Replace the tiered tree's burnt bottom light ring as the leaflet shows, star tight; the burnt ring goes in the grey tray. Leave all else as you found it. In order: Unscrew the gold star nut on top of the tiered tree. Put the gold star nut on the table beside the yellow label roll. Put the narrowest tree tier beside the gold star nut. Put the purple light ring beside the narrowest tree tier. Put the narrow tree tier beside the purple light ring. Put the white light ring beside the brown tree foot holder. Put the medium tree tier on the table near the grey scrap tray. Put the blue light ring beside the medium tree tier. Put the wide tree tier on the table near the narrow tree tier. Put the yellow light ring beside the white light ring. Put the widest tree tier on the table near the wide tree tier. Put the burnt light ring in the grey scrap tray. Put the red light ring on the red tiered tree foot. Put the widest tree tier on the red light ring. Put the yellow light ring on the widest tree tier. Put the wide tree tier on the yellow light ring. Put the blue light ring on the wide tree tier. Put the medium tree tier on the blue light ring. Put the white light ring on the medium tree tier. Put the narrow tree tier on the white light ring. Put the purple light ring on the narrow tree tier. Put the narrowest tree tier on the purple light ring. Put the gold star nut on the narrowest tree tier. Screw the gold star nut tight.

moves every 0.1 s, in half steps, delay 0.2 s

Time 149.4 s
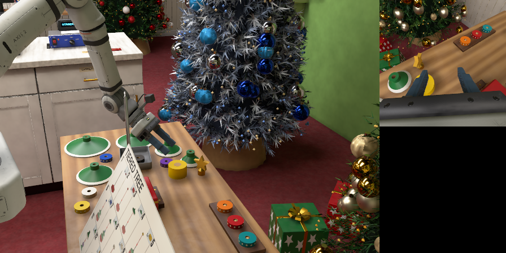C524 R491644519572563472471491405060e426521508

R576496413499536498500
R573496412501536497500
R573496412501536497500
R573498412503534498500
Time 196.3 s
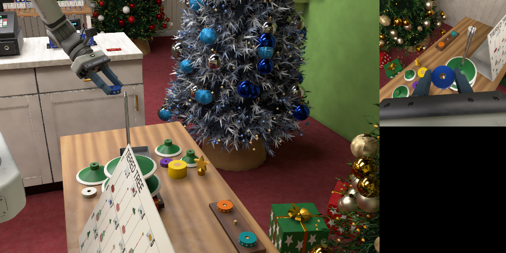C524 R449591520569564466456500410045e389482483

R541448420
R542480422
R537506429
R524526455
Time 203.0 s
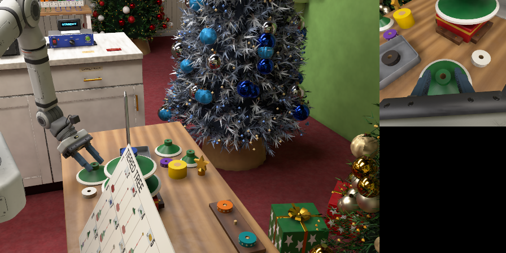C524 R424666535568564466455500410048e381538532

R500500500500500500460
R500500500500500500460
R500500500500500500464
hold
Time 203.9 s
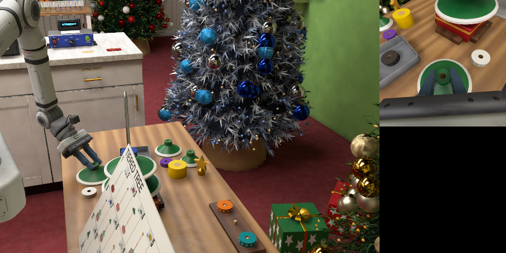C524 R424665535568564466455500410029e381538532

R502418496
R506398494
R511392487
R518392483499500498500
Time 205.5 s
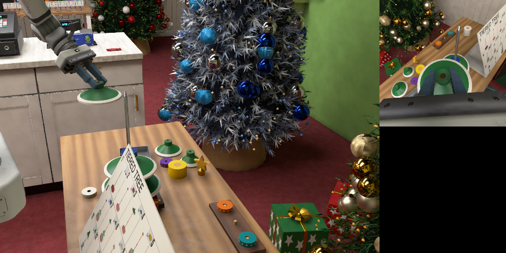C524 R439583518569564466456500410029e383478477

R544426453
R555452444
R563478434
R566498430
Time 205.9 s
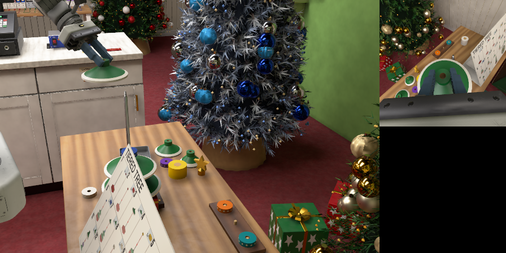C524 R446569510568565466456500410029e382474463

R561512435
R546522452
R525530476
R508528493
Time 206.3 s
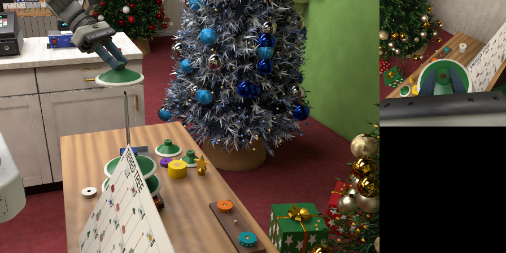C524 R459569496568565466456500410029e383472454

hold
R499504498
hold
R500500500
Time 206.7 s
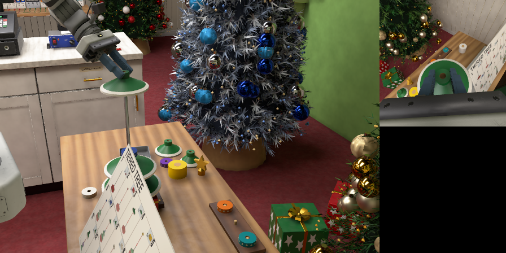C524 R461573493569564466456500410029e385472456

R501504502
R501512502
R500522500
R500530500
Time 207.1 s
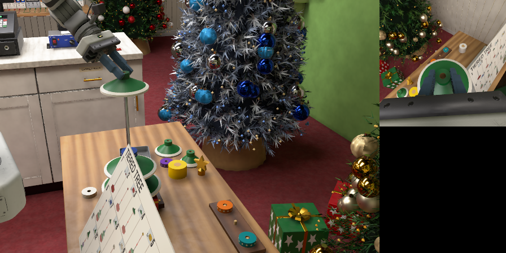C524 R461574494569564466456500410029e385472456

R500540500
R500552500
R500568500
R500584500
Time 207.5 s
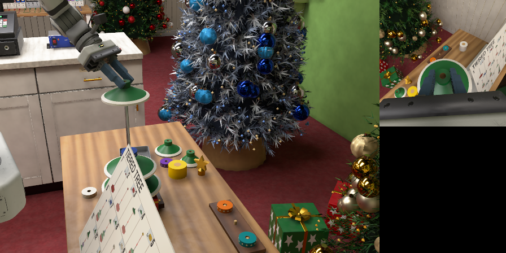C524 R461581494569564466456500410029e388474461

R500592500
R500596500
R498592501
R498588501
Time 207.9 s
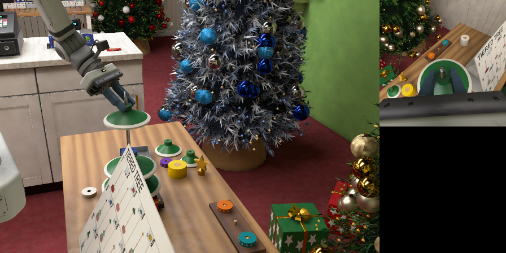C524 R461601494569564466456500410029e398481478

R498574501
R500554500
R500534500
R500522500
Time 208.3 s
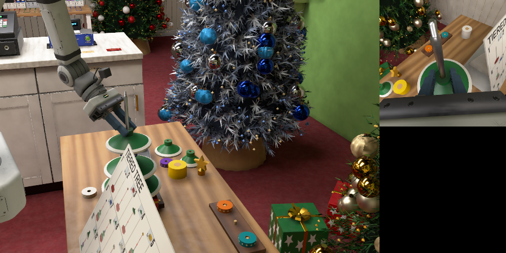C524 R461617494569564466456500410029e406491490

R500514500
hold
hold
R500504500500500500510
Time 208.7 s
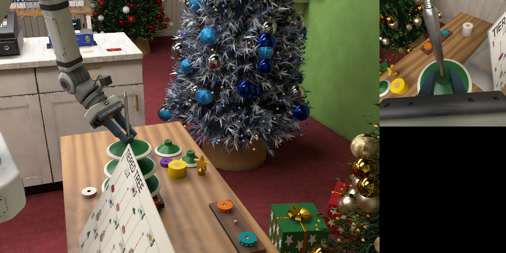C524 R461620494569564466456500410029e407493493

hold
hold
hold
R497496499500500500525
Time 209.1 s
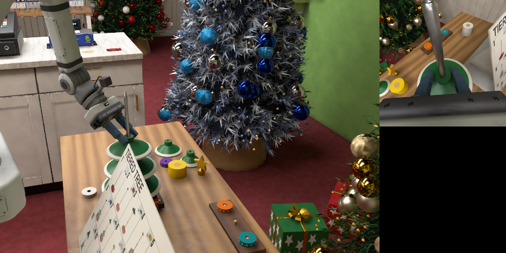C524 R461621494569564466456500410039e407494493

R489492504
R476484510
R457472518
R445466526
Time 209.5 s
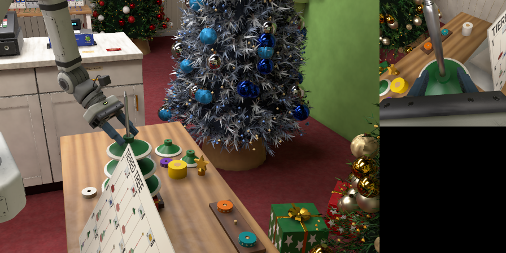C524 R459619495569564466456500410064e405492493

R441482526
R445508521
R449544516
R451572515
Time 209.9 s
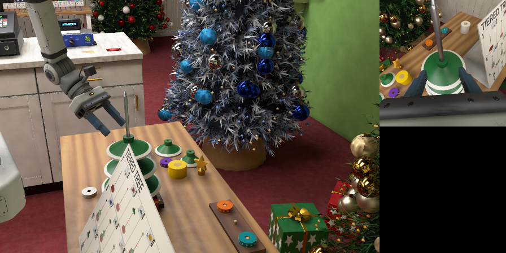C524 R447616500569564466456500410064e396490494

R450588514
R452592513
R454594509
R455592511
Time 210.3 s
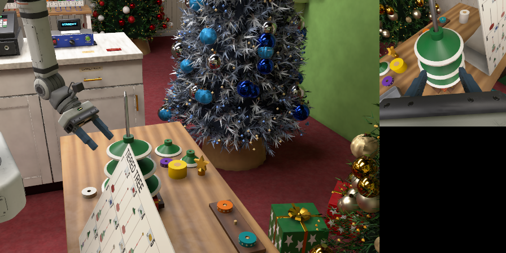C524 R437632503569564466456500410064e392503510

R457590510
R461588509
R468586505
R475580505
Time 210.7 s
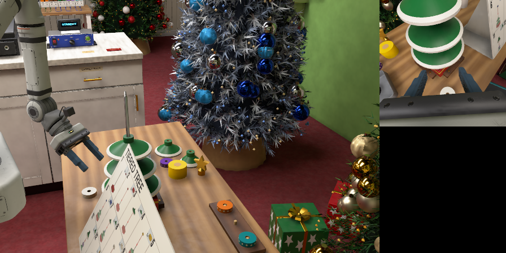C524 R428651506569564466456500410064e387522524

R486562504
R496540500
R500520500
hold
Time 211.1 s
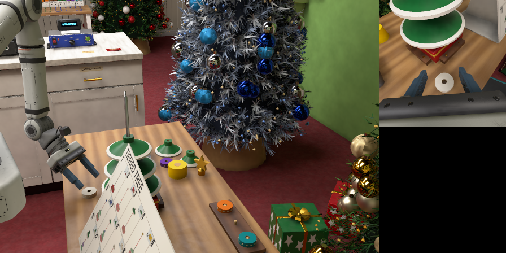C524 R425664507569564466456500410064e384533530

hold
hold
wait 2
R499508498
R499518498
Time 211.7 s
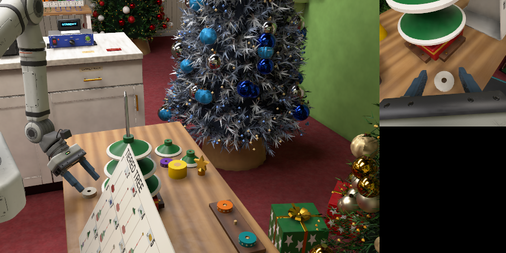C524 R425666507569564466456500410064e384536531

R500526500
R500530500
R499526498
R500520500
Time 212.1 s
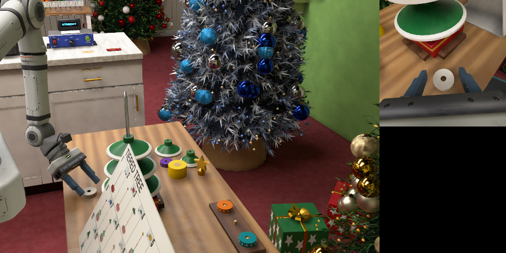C524 R425670507569564466456500410064e384539532

R500510500
hold
hold
R500500500500500500460
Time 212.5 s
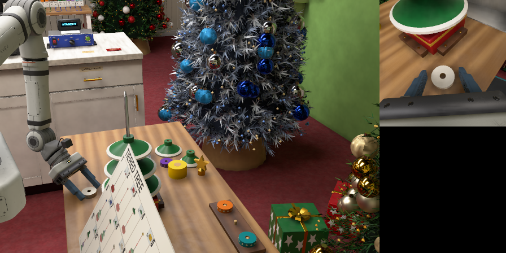C524 R425673506569564466456500410064e385543534

R500500500500500500460
R500500500500500500460
R500500500500500500460
R500500500500500500460
R500500500500500500490
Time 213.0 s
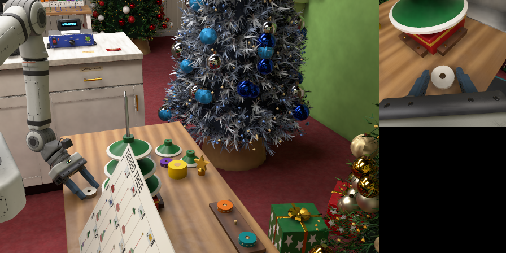C524 R425673506569564466456500410050e385543534

R500496500500500500490
R500484500500500500490
R500464500
R502434499
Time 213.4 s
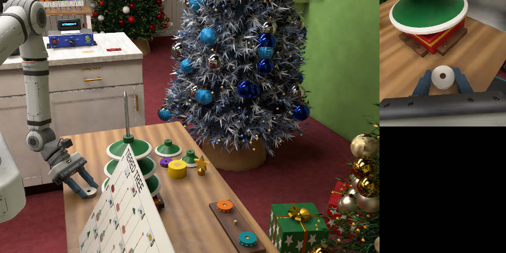C524 R425673506569564466456500410044e385542533

R503408498
R510394497
R516390495
R522390494
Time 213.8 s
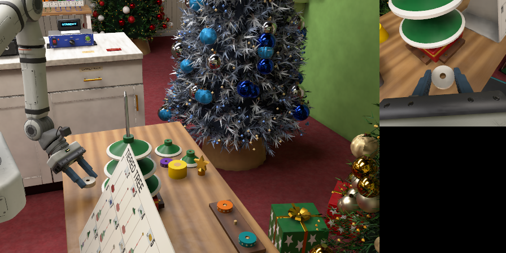C524 R425658506569565466456500410044e385525526

R525390492
R527390491
R527392491
R525392492
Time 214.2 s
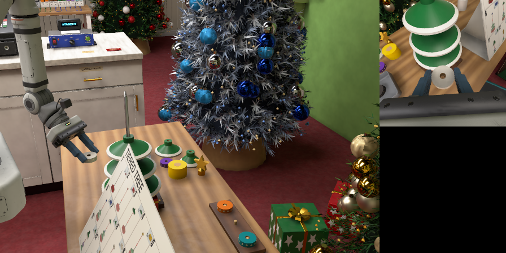C524 R429638505569565466456500410044e387508515

R525392492
R527390491
R527390491
R527392491
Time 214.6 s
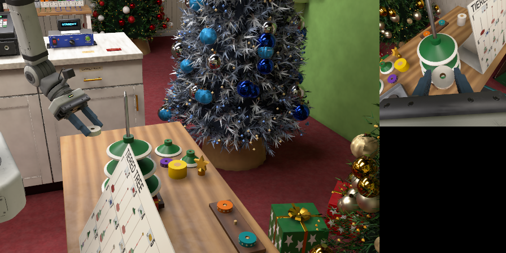C524 R435612503569565466456500410044e387485490

R530392491
R536394490
R541400487
R553422483
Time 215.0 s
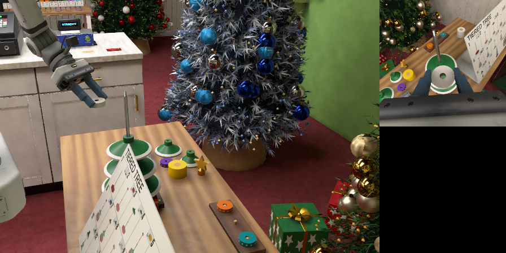C524 R441590500569564466456500410044e384475468

R562448479
R569482480
R568508481
R547526486
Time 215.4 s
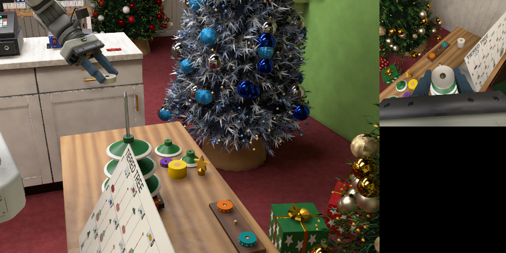C524 R453575496569564466456500410044e384472458

R522532494
R503522498
hold
hold
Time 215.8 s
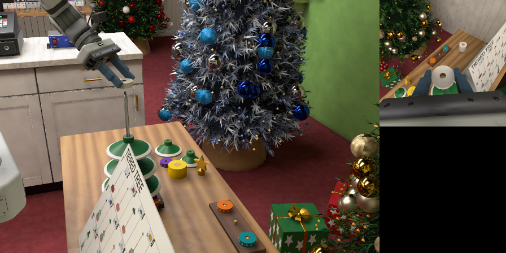C524 R461580493569564466456500410044e388474461

hold
R501510502501500502500
R501520502
R500528500
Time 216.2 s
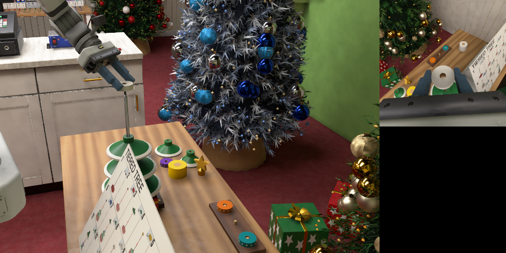C524 R461581493569564466456500410044e388474462

R500532500
R500544500
R500558500
R500576500
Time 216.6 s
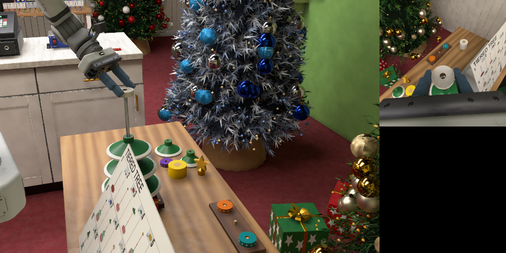C524 R461586493569564466456500410044e390475465

R498586501
R500586500
R500578500
R500560500
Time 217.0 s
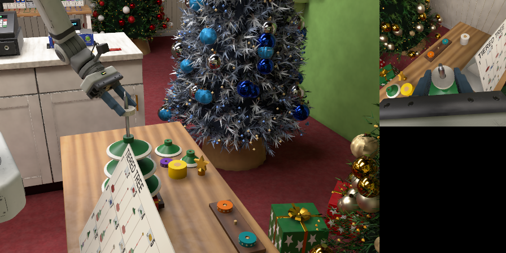C524 R461603494568564466456500410044e400483481

R498540501
R498524501
R500518500
R500510500
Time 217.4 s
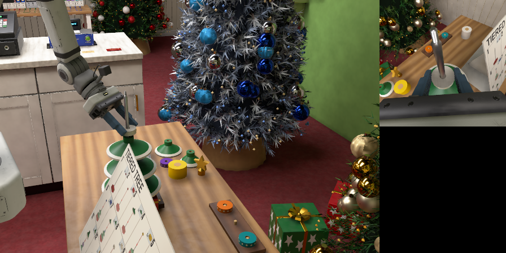C524 R461615494568565466456500410044e404489489

hold
R499502498500500500500
hold
hold
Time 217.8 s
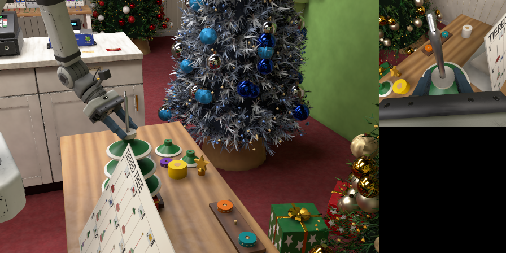C524 R461616494569564466456500410044e405490490

R500502500501500502511
hold
hold
hold
R497498499500500500505
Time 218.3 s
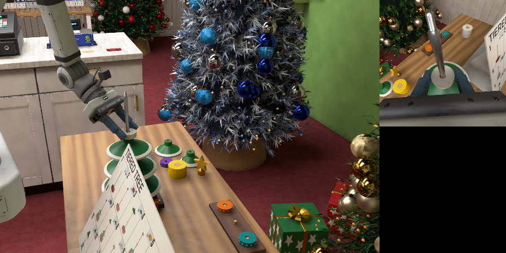C524 R461616494569564467456500410052e405490490

R487492505
R474482511
R455470522
R446466530
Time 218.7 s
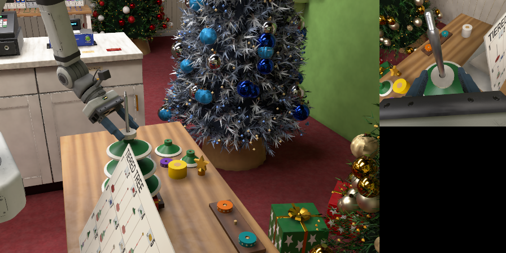C524 R460616494569565466456500410060e404490490

R456478543
R480498556500500500488
R509524574
R531542586
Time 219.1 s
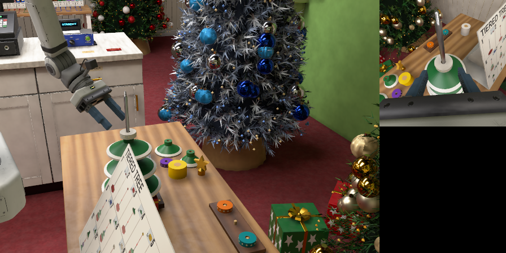C524 R450610501569564467456501410060e396487489

R538550591
R540552590500500500500
R540550590
R541550592
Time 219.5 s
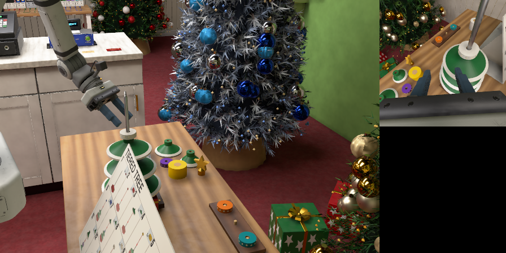C524 R456618520569564466456500410048e400499504

R541552592
R541552592
R541552592
R541550592
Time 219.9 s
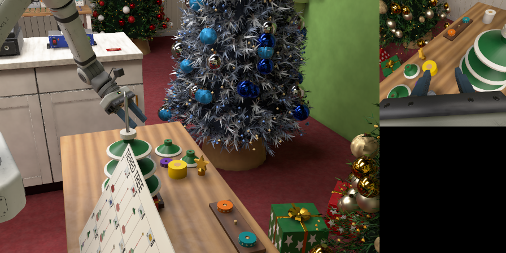C524 R464628536568564466455500411048e405511513

R543550591
R543550591
R542552589
R538552587
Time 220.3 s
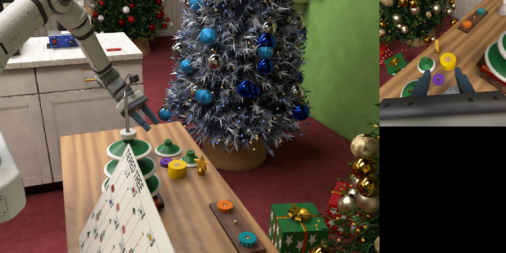C524 R473638555568564466455500411048e409529522

R536556579
R531558568
R521552543
R512540523
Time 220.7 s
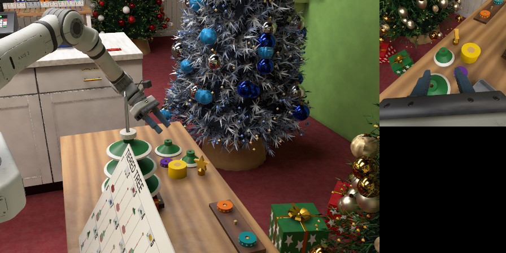C524 R482651575568564466455500411048e413558529

R505522509
hold
hold
hold
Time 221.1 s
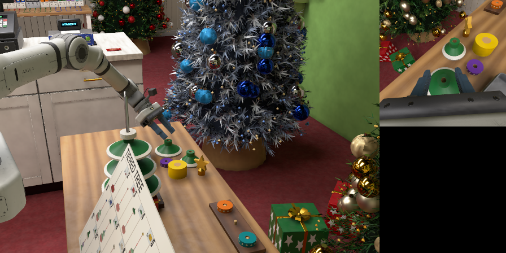C524 R485658579569564466455500410048e413567530

hold
hold
R500498500
R500496500
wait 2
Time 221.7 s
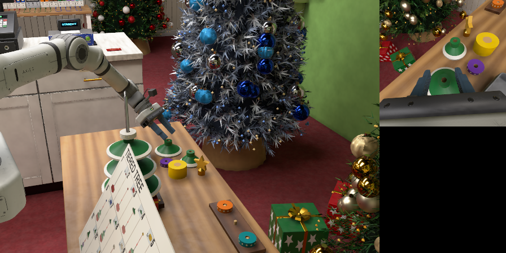C524 R485658579569564466456500410048e413567530

hold
R500510500
R499518498
R501528497
R502530499
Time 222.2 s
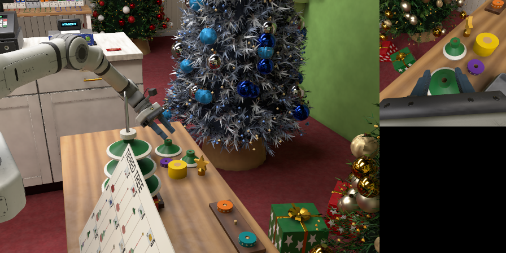C524 R485658579569564466456501410048e413567530

R501528497
R500518500
hold
R498502501
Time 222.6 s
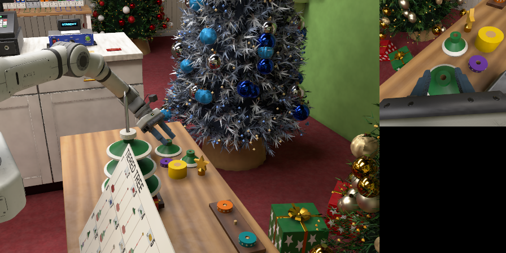C524 R485664579569564466456500410048e413573530

hold
R500500500500500500460
R500500500500500500460
R500500500500500500460
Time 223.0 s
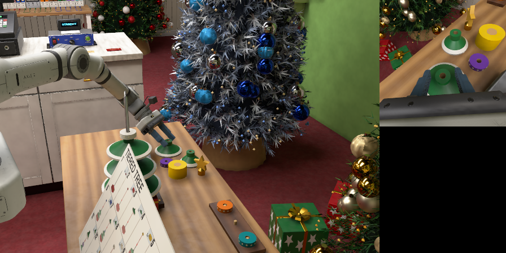C524 R485665579569564466456500410048e413574530

R500500500500500500460
hold
hold
R499490498
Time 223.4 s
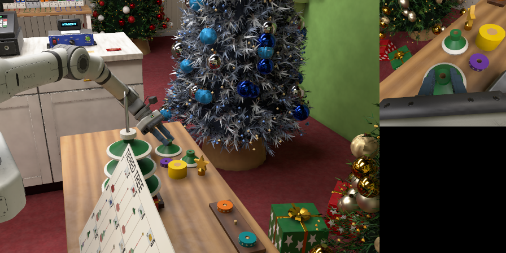C524 R485666579569564466456500410029e413575530

R499474498
R499446498
R499418494
R496400481
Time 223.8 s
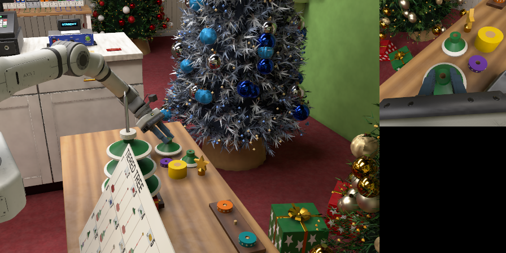C524 R485660579569564466456500410029e413569530

R492396463
R487398447
R485402439
R482406434
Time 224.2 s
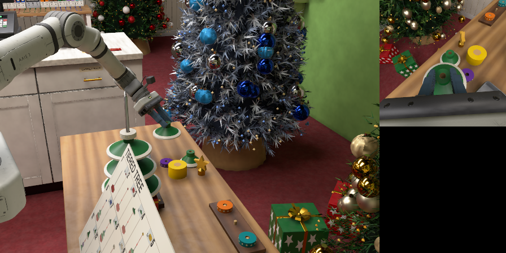C524 R483640572569564467456501410029e412544526

R482410431
R482410431
R484410430
R484410430
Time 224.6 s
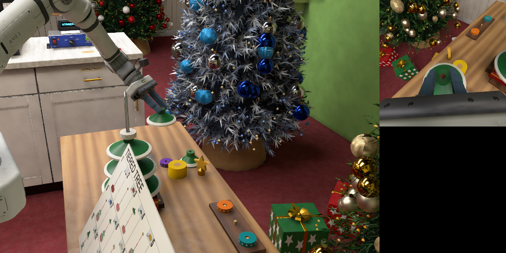C524 R479623560569564467456501410029e410525520

R483410429
R481410430
R481410430
R482410431
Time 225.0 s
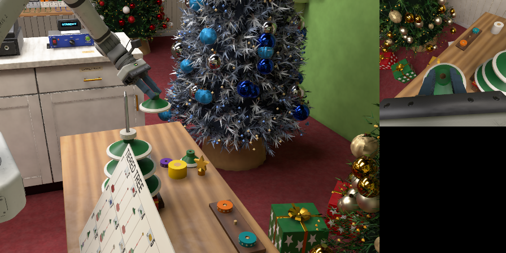C524 R475605546569564467456501410029e406505507

R484410430
R483410429
R483410429
R481416425
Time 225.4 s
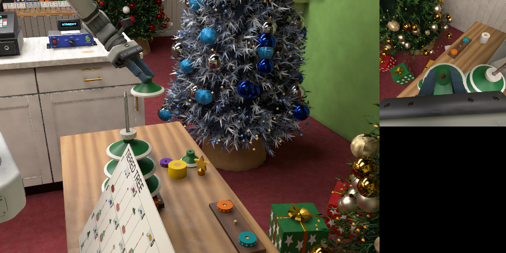C524 R471584530569564467456501410029e398486487

R478424417
R476444409
R476468405
R479492406
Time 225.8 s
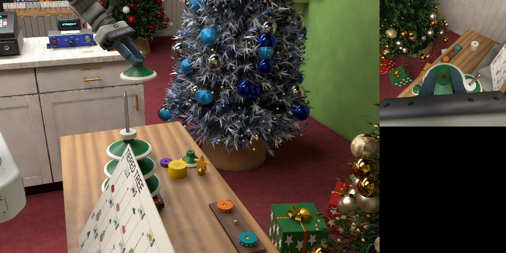C524 R467570515569564467456501410029e392478472

R480510412
R483522433
R490530464
R497526490
